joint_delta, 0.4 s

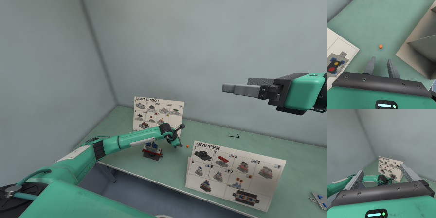R joints 69 38 -20 142 -108 86 45, 437 -105 1506, 64 70 -32, 71 -69 -11, 110. L joints 43 29 -66 99 -133 61 -2, 590 26 968, 31 -43 -85, -87 -48 -7, 36. Torso joints 836. Base. Head 15 40. Camera 138 22 1637, 74 20 -64, 26 -96 0

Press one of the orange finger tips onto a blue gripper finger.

R499500500500499500500500 L415439542432356387642500
